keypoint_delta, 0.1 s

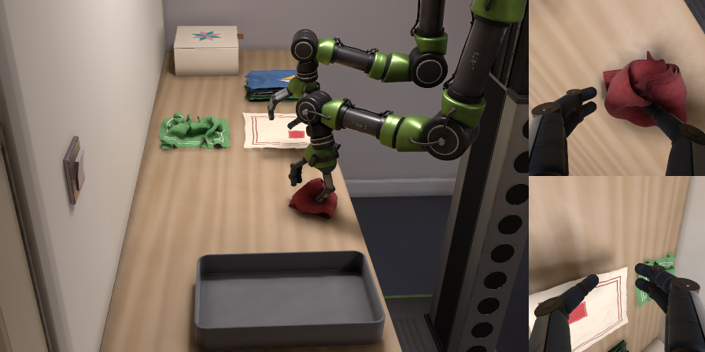R 64 787 1658, -52 85 -2, -85 -52 -8, 50, tips 0 -34 146, 12 33 146, -12 33 146. L 127 867 1398, -25 95 19, 71 31 -63, 64, tips 0 45 144, 12 -36 147, -12 -36 147. Base. Camera 914, 1 51 86, 100 -1 0

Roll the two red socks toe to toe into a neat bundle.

R500500500504502500496497500t500500500i500500500m500500500 L495500504504501497497498502t500500501i500499500m500500500 B500500500
